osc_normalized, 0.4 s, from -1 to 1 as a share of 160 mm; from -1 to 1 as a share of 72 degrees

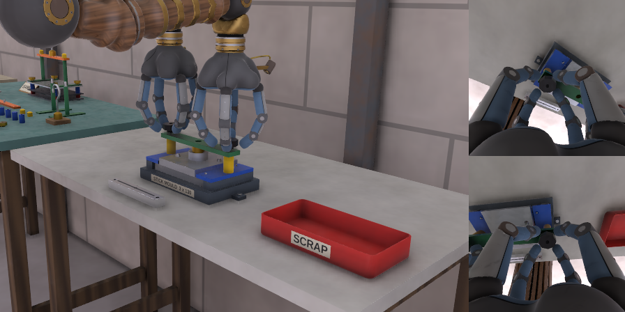R 579 -203 123, 0 0 -100, -77 -64 0, 43, tips 0 -32 179, 32 0 179, 0 31 179, -32 0 179. L 577 -7 124, 0 0 -100, 97 -22 0, 43, tips 0 31 179, 31 0 179, 0 -32 179, -32 0 179. Camera -178 -999 392, 67 69 -27, 72 -69 2

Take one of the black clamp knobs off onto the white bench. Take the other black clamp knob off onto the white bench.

[-0.003, 0.001, -0.002, 0.000, 0.002, 0.159, 0.82, 0.000, 0.036, -0.022, -0.053, -0.005, -0.033, 0.000, -0.056, -0.030, 0.053, 0.000, -0.030, -0.001, -0.003, 0.002, 0.000, -0.001, 0.160, 0.84, 0.000, -0.032, -0.014, -0.044, 0.002, -0.020, 0.001, 0.047, -0.015, 0.032, 0.001, -0.013]
